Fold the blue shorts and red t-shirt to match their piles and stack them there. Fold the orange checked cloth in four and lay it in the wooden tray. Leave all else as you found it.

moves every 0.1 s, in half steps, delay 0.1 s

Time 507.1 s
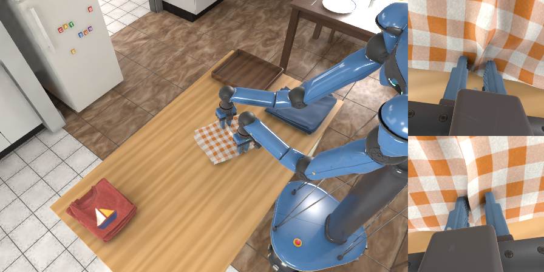C553 R521805489500600500410500456022e600741475 L541805450500600500590500544022e596751392

R504512501500500498494 L500508500500500500495
hold
R502512500498500498495 L500508500500500498494
R502514500
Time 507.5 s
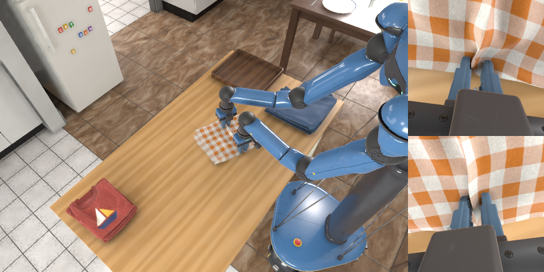C553 R521805489500600500410500456013e600741475 L541805450500600501590500544013e596751392

R504514501500500498496 L498508500498500500496
hold
R504512501500500498497 L498508500498500500497
hold
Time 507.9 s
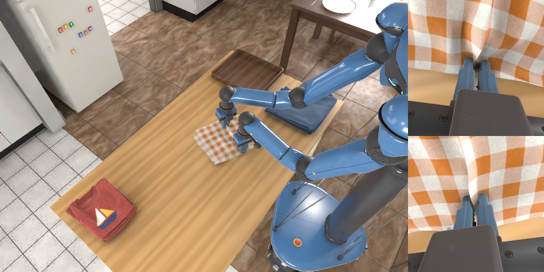C553 R521805489500600501410500456004e600741475 L541805450500600501590500544007e596751392

R502514500 L498508500
hold
L498508500
hold
hold
R502512500
hold
hold
R502514500 L498506500
hold
R502512500 L498508500
hold
hold
R502514500
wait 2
R502512500 L498510500
hold
L498508500
